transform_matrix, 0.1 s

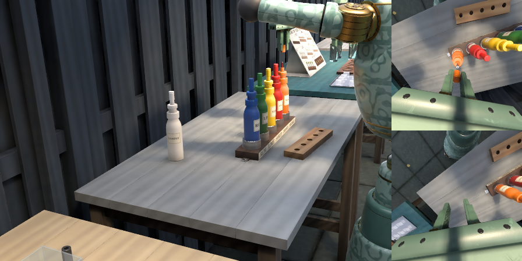R 429 -26 311, -1 0 -100, -32 95 0, 32. L 432 230 319, 1 -1 -100, -13 99 -1, 16. Base. Camera -1065 1200 593, 88 -35 -32, -38 -92 -5
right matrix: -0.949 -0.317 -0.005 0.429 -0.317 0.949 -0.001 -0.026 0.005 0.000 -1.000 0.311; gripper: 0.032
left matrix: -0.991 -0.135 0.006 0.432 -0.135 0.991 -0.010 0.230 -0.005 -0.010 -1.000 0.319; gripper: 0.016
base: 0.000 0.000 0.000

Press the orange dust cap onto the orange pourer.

left matrix: -0.991 -0.135 0.006 0.432 -0.135 0.991 -0.009 0.230 -0.005 -0.010 -1.000 0.319; gripper: 0.000
